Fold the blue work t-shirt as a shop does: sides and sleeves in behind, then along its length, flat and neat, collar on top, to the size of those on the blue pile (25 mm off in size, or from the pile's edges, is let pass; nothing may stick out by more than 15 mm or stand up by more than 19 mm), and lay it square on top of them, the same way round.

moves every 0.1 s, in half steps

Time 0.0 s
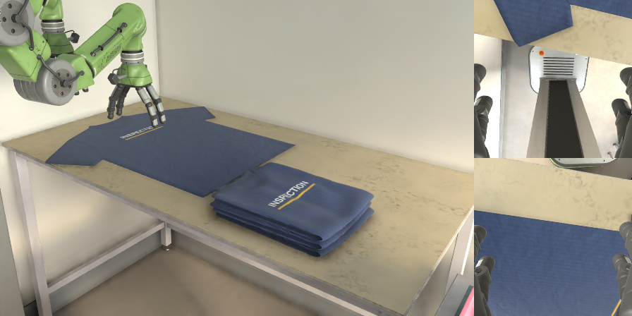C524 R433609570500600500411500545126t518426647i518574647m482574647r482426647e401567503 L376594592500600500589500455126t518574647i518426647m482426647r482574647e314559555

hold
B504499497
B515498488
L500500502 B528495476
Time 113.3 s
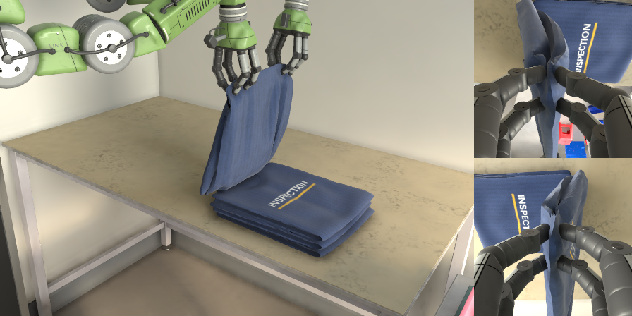C524 R501574523507599510420500560003t518493647i518512647m482509646r482489646e438542477 L532574564485597481580500440004t518507645i518487645m482487646r482508646e465521564

R508508488 L506506489502500498500
R512512486498500500500 L510510486504500497500
R514516485498500502500 L513514483504500497500
R516518485 L515516483503500495500
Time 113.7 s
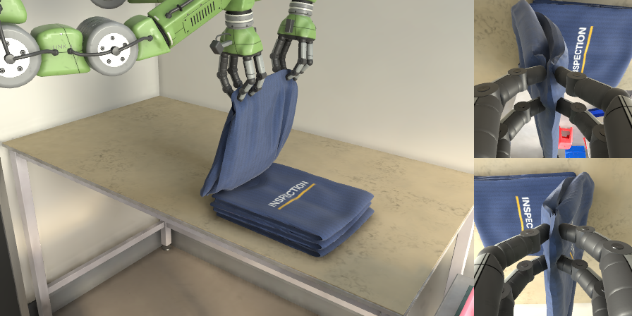C524 R505577521506599509420499560003t518493647i518512647m482509646r482489646e439543477 L535577562487598483580500440004t518507645i518487645m482487646r482508646e466522562

R518518485498500500500 L515518483503500495500
R517520483 L514518485504500497500
R516520485 L514518485504500497500
R514520485500500500500 L514520485503500495500
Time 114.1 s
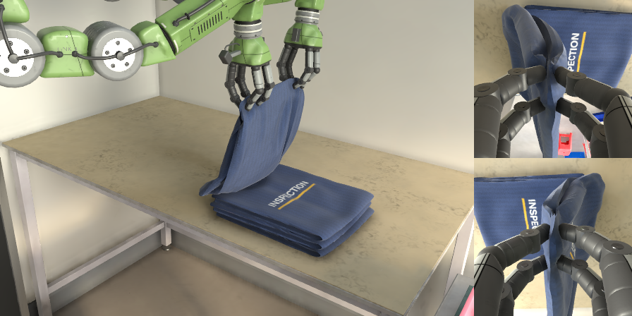C524 R509582518506600508420500560003t518493647i518512647m482509646r482489646e442545476 L540582559489598486580500440004t518507645i518487645m482487646r482508646e469521560

R512518486498500500500 L510518486
R510516488 L506516489502500498500
R507512493e508494499 L505512491
R503508495e506494499 L501506494502498498500
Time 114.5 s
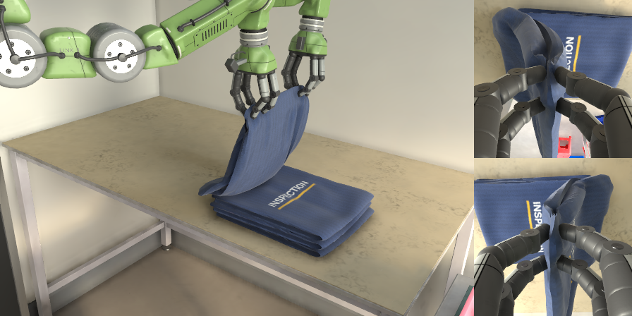C524 R511585516505600507420500560003t518493647i518512647m482509646r482489646e443546476 L543585557490599487580500440004t518507645i518487645m482487646r482508646e471518558

R499504496e506498501 L495500497
Re505500503
hold
hold
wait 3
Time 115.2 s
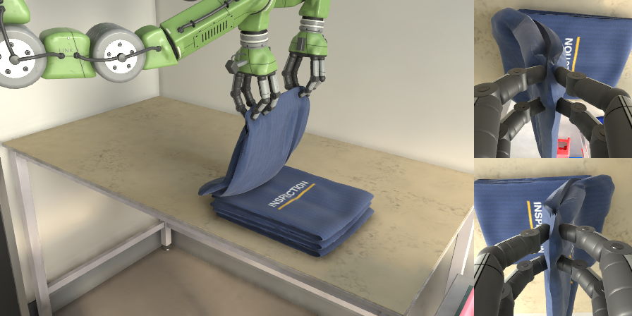C524 R512586516505600507420500560003t518493647i518512647m482509646r482489646e443546475 L543586557490599487580500440004t518507645i518487645m482487646r482508646e471518558

L490496500
hold
hold
hold
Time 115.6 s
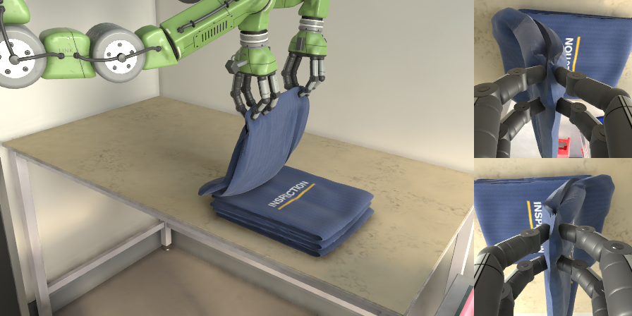C524 R512586516506600507420500560003t518493647i518512647m482509646r482489646e443546475 L542586557491599487580500440004t518507645i518487645m482487646r482508646e471520558

R498498498
hold
R496498499 L492498499 B501500500
R492498501 L488498500 B502499500
R490498502 L486498502 B503498500
R490498502 L486498502 B504497500
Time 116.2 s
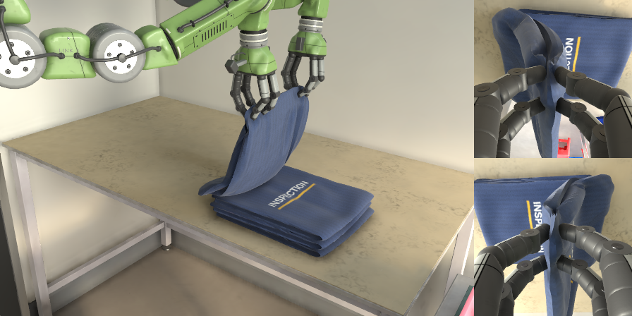C524 R511586516506600507420500560003t518493647i518512647m482509646r482489646e443546475 L542586557491599487580500440004t518507645i518487645m482487646r482508646e471522558

R488500502 L484496503 B505497500
R486500502 L482498501 B505497500
R484498503 L480500503 B506497500
R483496505 L479498506 B507496500
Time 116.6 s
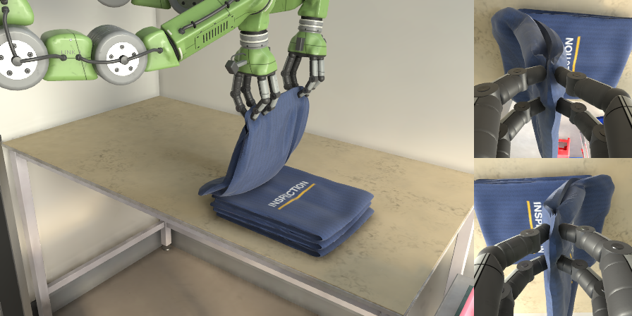C524 R512586516506600507420500560003t518493647i518512647m482509646r482489646e444547474 L542586557491599487580500440004t518507645i518487645m482487646r482508646e470527557

R481498507 L477496508 B508495500
R479500508500500502500 L477498508 B509495500
R477500506 L477498506 B510495500
R477500506 L475498506 B510494500
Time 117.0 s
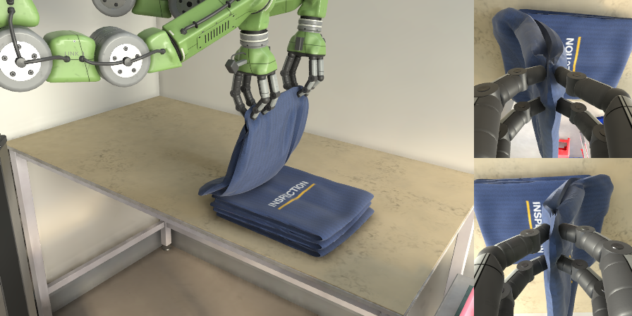C524 R511586516505600507420500560003t518493647i518512647m482509646r482489646e446547473 L542585557491599487580500440004t518507645i518487645m482487646r482508646e471532556

R475498508 L473498509 B510493500
R473498509 L471498509 B511493500
R471498509 L471498507 B512493500
R471498509 L471498509 B513493500
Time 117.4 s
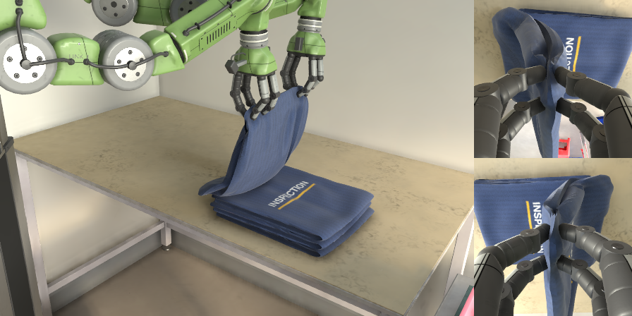C524 R511586516505600507420500560003t518493647i518512647m482509646r482489646e448548470 L542586557491599487580500440004t518507645i518487645m482487646r482508646e471536555

R471498509 L470498511 B513493500
R471500511 L470498511 B513492500
R470498511 L468498512 B514492500
R467498510 L468498512 B515492500
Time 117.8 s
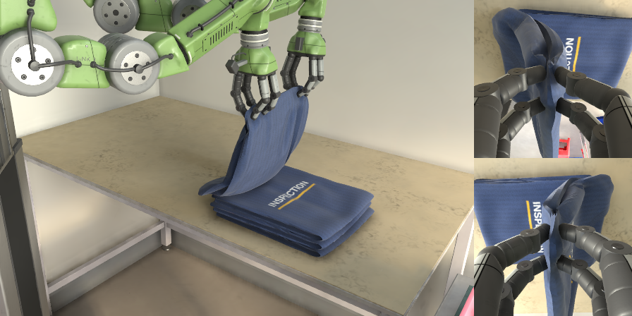C524 R512586516505600507420500560003t518493647i518512647m482509646r482489646e450549467 L542585557491599487580500441004t518507645i518487645m482487646r482508646e472539553

R467498510 L467498510 B514492499
R468500512 L468498512 B514491500
R466498512 L466498512 B515491500
R466498512 L466498512 B515491500
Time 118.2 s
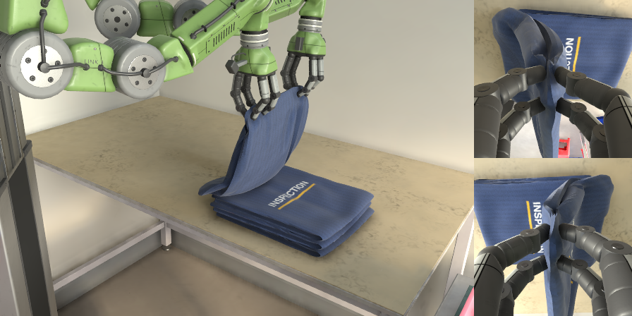C524 R512586516505600507420500560003t518493647i518512647m482509646r482489646e453550464 L542585557491599487580500441004t518507645i518487645m482487646r482508646e473541551

R468500512 L468498512 B515492500
R468500512 L468498512 B515492500
R468498512 L466498512 B515492500
R468498512 L466500512 B514491500
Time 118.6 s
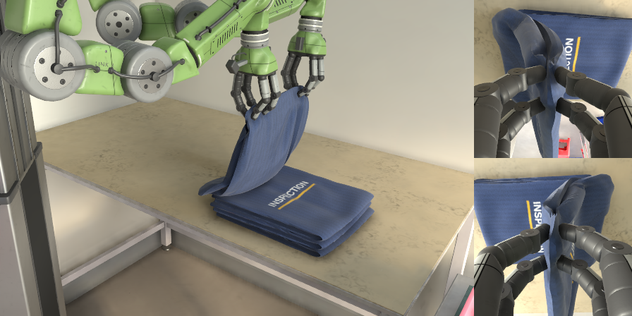C524 R512586516505600507420500560003t518493647i518512647m482509646r482489646e457551461 L542585557491599487580500440004t518507645i518487645m482487646r482508646e474542549

R468498512 L468498512 B514491500
R467498510 L469498509 B514492500
R469498509 L469498509 B514492500
R471500511 L470498511 B513492500
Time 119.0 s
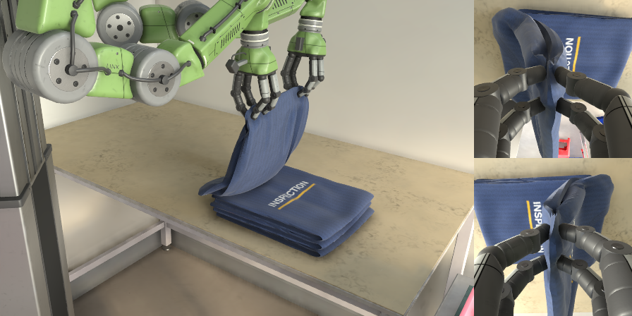C524 R512586516505600507420500560003t518493647i518512647m482509646r482489646e461552458 L542586557491599487580500440004t518507645i518487645m482487646r482508646e475542547

R471498511 L471498511 B513492500
R471498509 L471498509 B513493500
R473498509 L473498509 B512493500
R473500509 L475498508 B511494500
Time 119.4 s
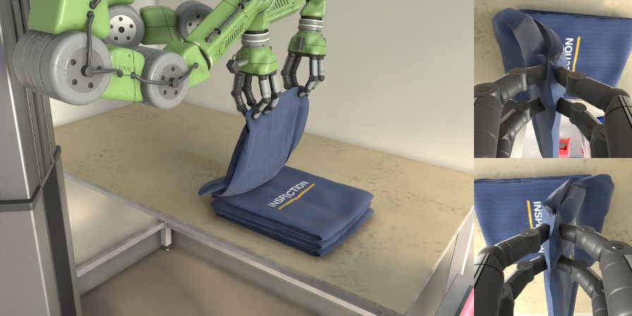C524 R512586516505600507420500560003t518493647i518512647m482509646r482489646e464552456 L542586557491599487580500440004t518507645i518487645m482487646r482508646e476542544

R475498508 L475498508 B511494500
R477498506 L475498508 B510494500
R479500506 L477498508 B509494500
R479500506 L481498505 B509495500
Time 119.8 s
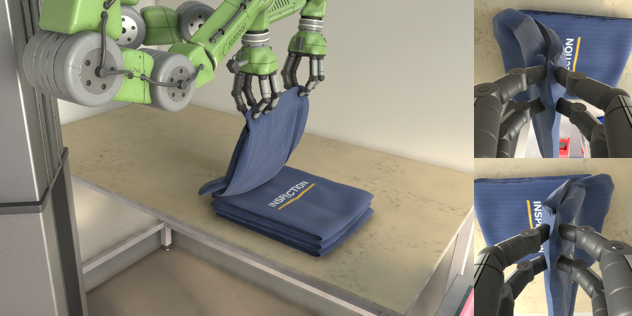C524 R512586516505600507420500560003t518493647i518512647m482509646r482489646e467553453 L542585557491599487580500440004t518507645i518487645m482487646r482508646e476542542

R481498505 L482498503 B508496500
R485498505 L483500505 B507496500
R485498505 L485498505 B506496500
R484498503 L486498502 B506497500
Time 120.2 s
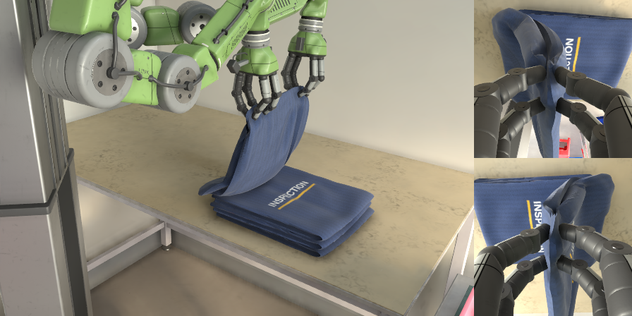C524 R512586516505600507420500560003t518493647i518512647m482509646r482489646e470553452 L542586557491599487580500440004t518507645i518487645m482487646r482508646e477542541

R488498502 L488498502 B505497500
R492500501 L490498502 B503498500
R494500499 L492498501 B502498500
R492498499
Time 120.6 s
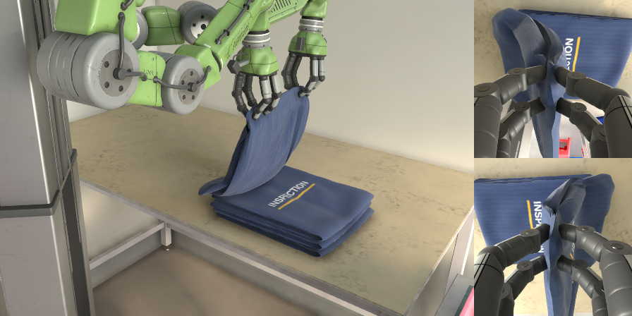C524 R512586516505600507420500560003t518493647i518512647m482509646r482489646e471553451 L542586557491599487580500440004t518507645i518487645m482487646r482508646e477542540

B501499500
hold
L498498498
hold
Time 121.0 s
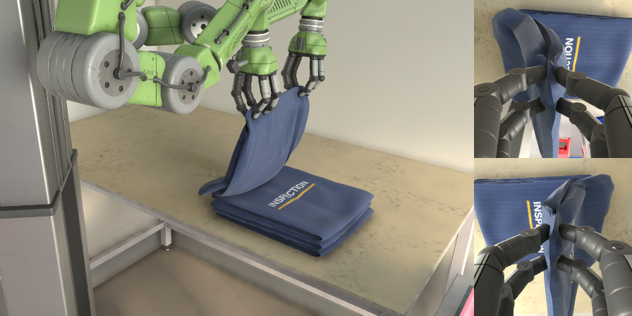C524 R512586516505600507420500560003t518493647i518512647m482509646r482489646e471553451 L542586557491599487580500440004t518507645i518487645m482487646r482508646e477542540

hold
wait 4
R501504494 L501502494
R507508491 L507508491
R512516488e501500494 L512516488502500500500
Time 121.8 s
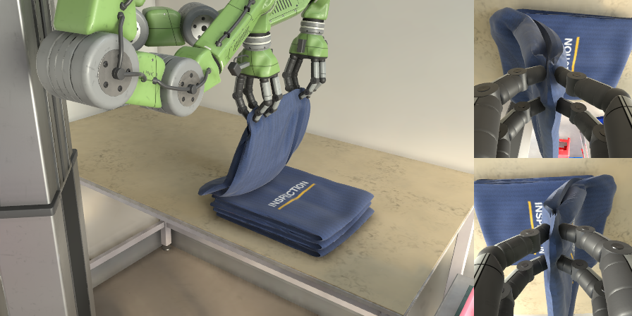C524 R513587515505600507420500560003t518493647i518512647m482509646r482489646e471554451 L543587556490599487580500440004t518507645i518487645m482487646r482508646e478543540

R517522483 L517520483502500498500e511512496
R519528478498500500500e501504494 L521526478502500498500e511514494
R523530478e501498496 L523530478502500498500e513516494
R523530478e501496494 L525530477502500498500e515516493
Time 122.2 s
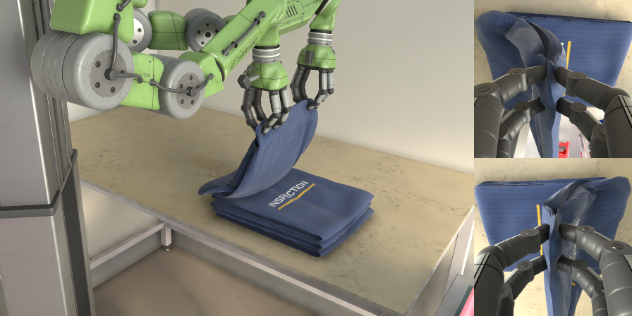C524 R518593511504600506420500560003t518493647i518512647m482509646r482489646e471554449 L549593552491599489580500440004t518507645i518487645m482487646r482508646e481546539

R523532478e499498492 L525532477502500498500e515514493
R523534478500500500500e499498492 L525532477504500497500e515516493
R525534477498502500500 L523532478
R525534477 L523532478501500496500
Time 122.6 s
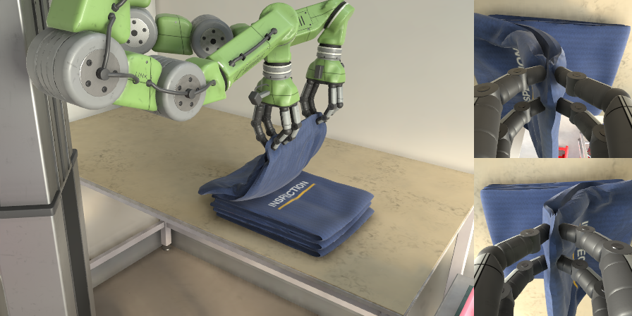C524 R524601507504600505420500560003t518493647i518512647m482509646r482489646e472554447 L554601548492599490580501440004t518507645i518487645m482487646r482508646e484549537

R525532477498500500500 L525532479503500495500
R523532480 L523532480503500495500
R523532480498500500500 L523532480503500495500
R523534480 L523532480
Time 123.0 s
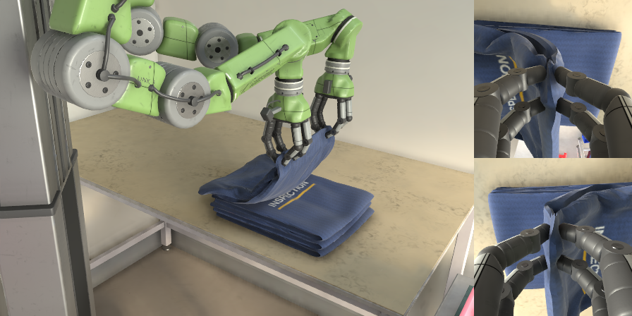C524 R530609503503600504420500560003t518493647i518512647m482509646r482489646e474557446 L560609544494600493580500440004t518507645i518487645m482487646r482508646e487553536

R523534480498500500500 L523532480504500497500
R523534480498500500500 L523534480503500495500
R523534480498500500500 L523534480503500495500
R523534480498500500500 L521534480503500495500
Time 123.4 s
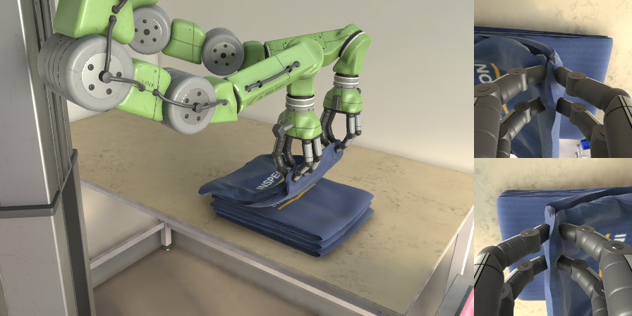C524 R535617499502600502420500560003t518493647i518512647m482509646r482489646e476559446 L566616540496600495580500440004t518507645i518487645m482487646r482508646e491556534

R521534480498500502500 L521534480505500495500
R521534480 L521534480505500495500
R521534480498500500500 L521534480503500495500
R521536480 L519534480503498495500
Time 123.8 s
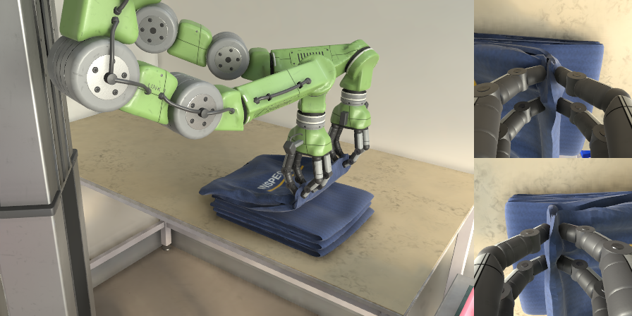C524 R540624495500600501420500560003t518493647i518512647m482509646r482489646e479561447 L571625536499600498580500440004t518507645i518487645m482487646r482508646e494558532

R521534482498500500500 L519534480503498495500
R519532482 L519532482
R516526485 L516526485
R510520488 L510518490
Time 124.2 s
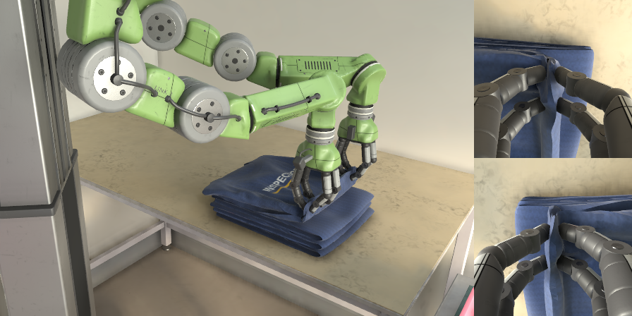C524 R544631492500600500420500560003t518493647i518512647m482509646r482489646e481563447 L575631533500600500580500440004t518507645i518487645m482487646r482508646e498558530

R507514491 L505512493
L501504496
L500500498
hold
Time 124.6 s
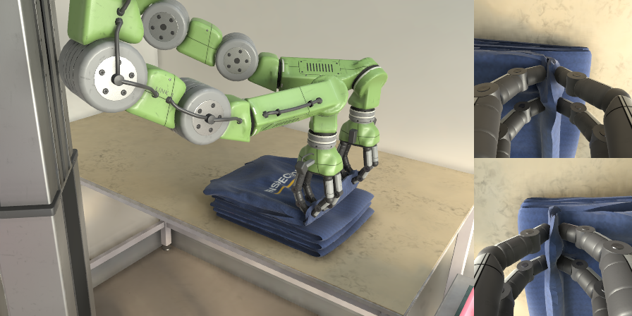C524 R545633491500600500420500560003t518493647i518512647m482509646r482489646e482564447 L576633532500600500580500440004t518507645i518487645m482487646r482508646e500558530

hold
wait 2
L500496498
R500496500 L502496500
L502496500
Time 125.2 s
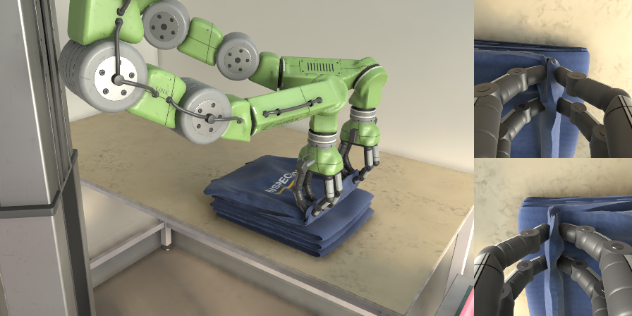C524 R546633491500600500420500560003t518493647i518512647m482509646r482489646e482564447 L577633532500600500580500440004t518507645i518487645m482487646r482508646e500558530

R498496500
hold
hold
R499502496 L500502498
R501506496 L501504496
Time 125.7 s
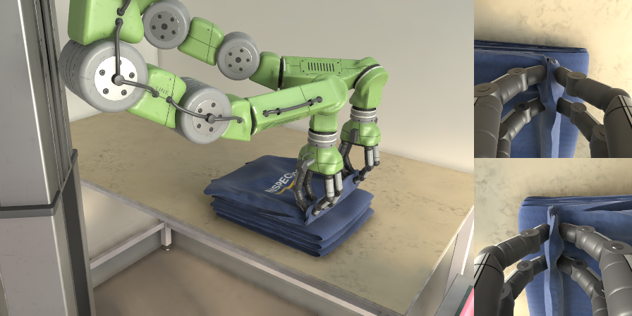C524 R546632491500600500420500560003t518493647i518512647m482509646r482489646e482564447 L577633532500600500580500441004t518507645i518487645m482487646r482508646e500557530

R505508493 L503506493
R507510493 L507506493502502500500
R507512491 L507508493
R507510491 L505508493
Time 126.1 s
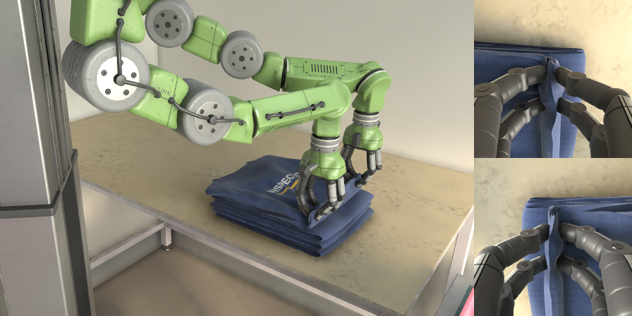C524 R547635490500600500420500560003t518493647i518512647m482509646r482489646e483564447 L579635531500600500580500440004t518507645i518487645m482487646r482508646e503556529

R505508493 L503508493
R503506495 L501504496
hold
hold
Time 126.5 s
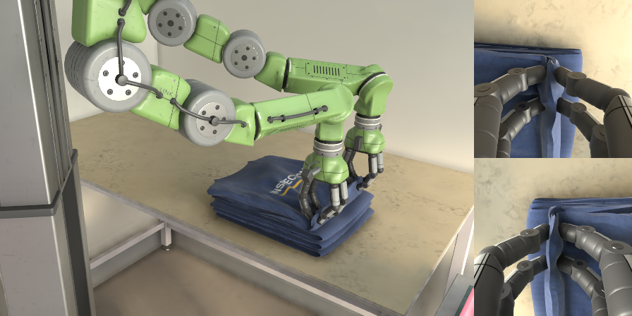C524 R549636489500600500420500560003t518493647i518512647m482509646r482489646e484565447 L579636530500600500580500440004t518507645i518487645m482487646r482508646e504556529

hold
Rt500526485i500464478m500466479 Lm500534480r500469480
Rt500516491i500475486m500477487r500523487 Lt501488493i500522489m500524487r500479487
Rt500493498i500500497m500503498r500499497 Lt501509500i500499498m500500497r500504498
Rt500479500i500521500m500524501r500478501 Lt500524501i500481501m500480500r500525501
Rt500472500i500526501m500528501r500475501 Lt500527501i500475502m500476501r500528501
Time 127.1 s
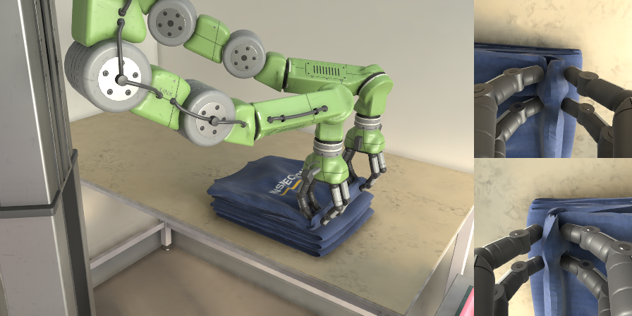C524 R549636489500600500420500560015t518484646i518515645m482515645r482484646e484565447 L579636530500600500580500440018t519518646i518483645m482483645r482516646e504556529

Rt500478500i500523501m500526501r500477501 Lt500521501i500478502m500477501r500525501
Rt500490500i500510500m500511500r500490500 Lt500508500i500491500m500490500r500510500
Rt500499500m500503500r500497500 Li500498500m500498500r500502500
Rm500499500r500501500 Lt500499500
hold
Lr500499500
hold
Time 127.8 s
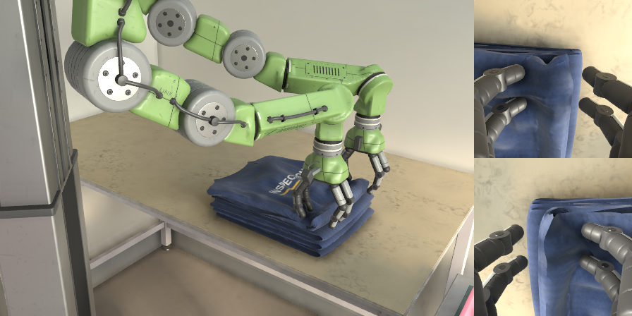C524 R549636489500600500420500560056t518464647i518536647m482536647r482464647e484565447 L579636530500600500580500440056t518536647i518464647m482464646r482537647e504556529

hold
hold
R498490498t500498500i500502500m500501500r500498500 L498488500t500502500i500498500m500498500r500501500
R498478498t500493500i500507500m500507500r500493500 L498478500t500508500i500492500m500493500r500507500
R496464499500502500500t500487500i500512500m500513500r500487500 L498466500t500513500i500487500m500487500r500512500
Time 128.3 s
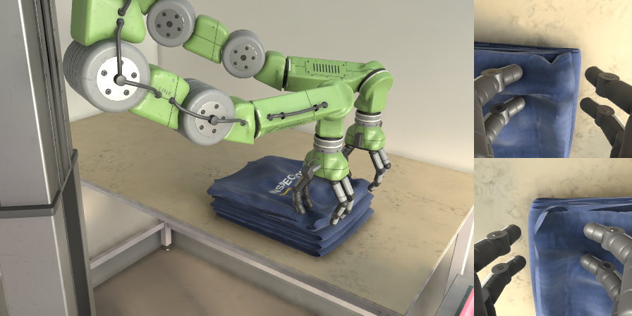C524 R548633488500600500420500560065t518459647i518540647m482540647r482460647e483564447 L579633530500600500580500440065t518541647i518460647m482460646r482540647e503556529

R496456501t500484500i500516500m500517500r500484500 L496456501t500516500i500484500m500484500r500516500
R494454501t500483500i500518500m500518500r500482500 L494452503t500517500i500483500m500482500r500518500
R490454502t500486500i500515500m500515500r500485500 L495454505t500513500i500485500m500485500r500515500
R487456504 L492456510t500508500
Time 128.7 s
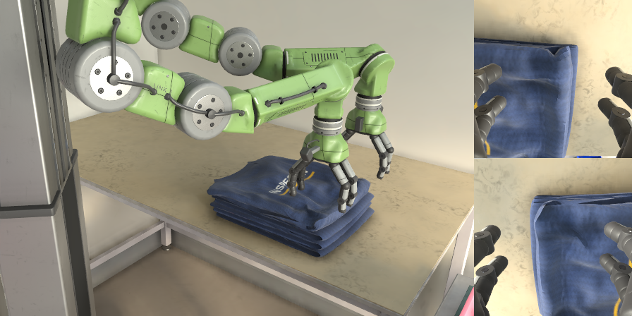C524 R547623489500600500420500560105t518439647i518560647m482561647r482440647e482561446 L579623531500600500580500440105t518561647i518440647m482439647r482560647e501555529

R481460509 L484458515
R476462514 L479460518t500502500
R468462516 L474462523t500501500
R461464521 L466466528
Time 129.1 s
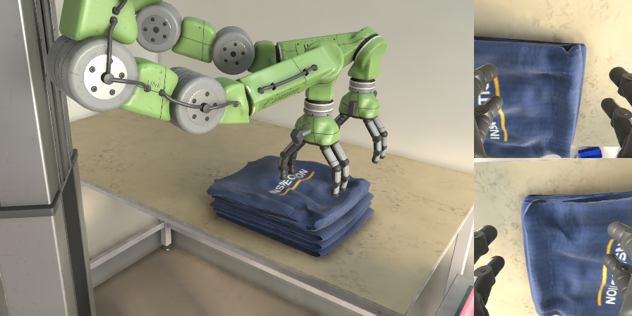C524 R542615492500600500420500560109t518437647i518562647m482563647r482438647e480559446 L574615535501600500580500440110t518563647i518437647m482437647r482562647e497555531

R458466526 L461468533
R450470529 L458470536
R447474532 L454472540
R441478535 L449476545
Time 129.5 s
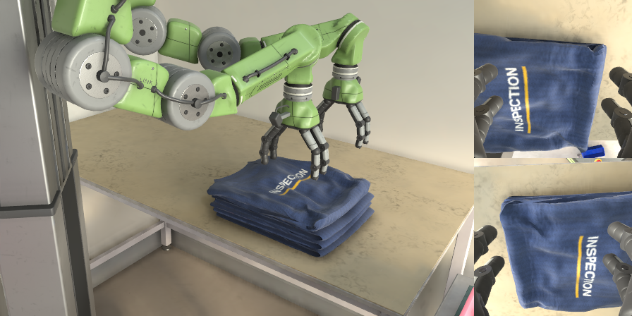C524 R531609499500600500420500560109t518437647i518562647m482563647r482437647e475558446 L565609544501600500580500440110t518563647i518437647m482437647r482562647e489555533

R438480539 L445480548
R439486537 L447486546
R445490534 L450490541
R458494526 L461494533
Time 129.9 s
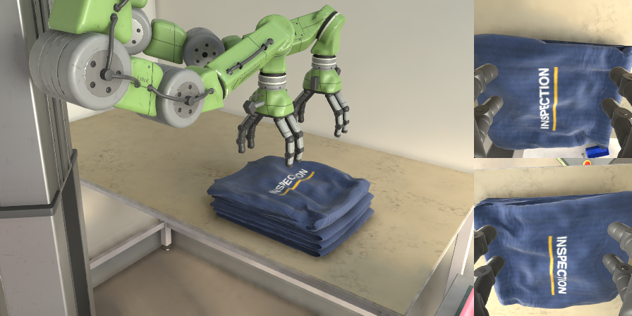C524 R520606506500600500420501560109t518437647i518562647m482563647r482437647e471557447 L555606553501600500580500440110t518563647i518437647m482437647r482562647e480556536

R470498515 L473498521
R485500507 L486500511
R494498501
hold
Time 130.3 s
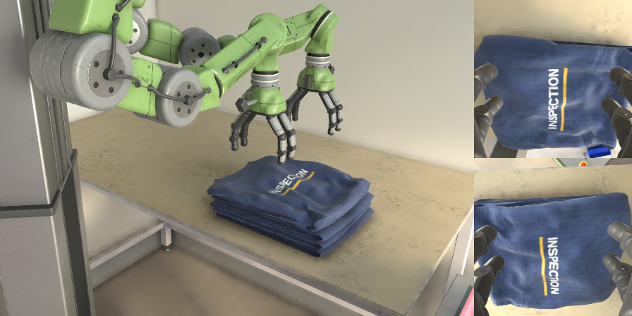C524 R516606508500600500420500560109t518437647i518562647m482563647r482437647e470557447 L551606556500600500580500440110t518563647i518437647m482437647r482562647e477557537

L499498496500498500500
hold
R498500498 L498498498500500500500
Rt500504500i500498500m500498500r500501500 L496498501t500497500i500502500m500503500r500498500
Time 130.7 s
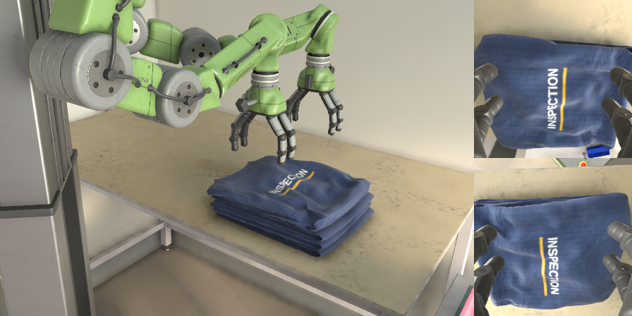C524 R516606508500600500420500560109t518437647i518562647m482563647r482437647e470557447 L551606556500600500580500440110t518563647i518437647m482437647r482562647e477557537

R489502498t500509500i500493500m500493500r500507500 L495502509t500491500i500507500m500508500r500493500
R481506497t500512500i500489500m500489500r500510500e490500492 L495506517t500488500i500511500m500512500r500489500
R469510495i500489500m500489500r500510500e485502486 L493510528t500491500i500511500m500512500r500489500
R461514495t500505500i500489500m500489500r500510500e480506481 L490516536t500494500i500511500m500512500r500489500
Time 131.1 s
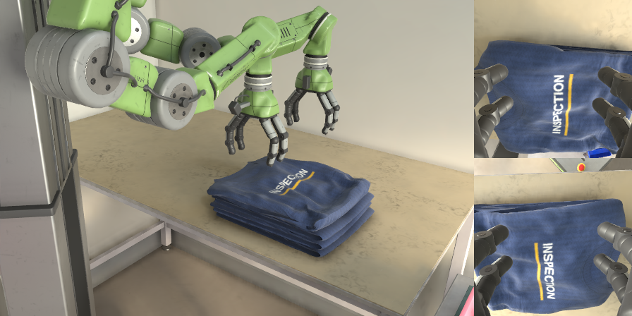C524 R511608508500600500420500560085t518449647i518551647m482551647r482448647e468558445 L550608561500600500580500440086t518551647i518449647m482450647r482551647e477557538

R454520494t500503500i500489500m500489500r500510500 L489522542t500496500i500511500m500511500r500489500
R452524494t500504500i500496500m500491500r500510500 L489524544t500495500i500509500m500505500r500496500
R453530496t500507500i500496500m500496500r500504500 L489528544t500493500i500504500m500504500r500496500
R457532495500498500500t500508500i500496500m500497500r500504500 L491532540t500496500i500501500m500501500r500500499
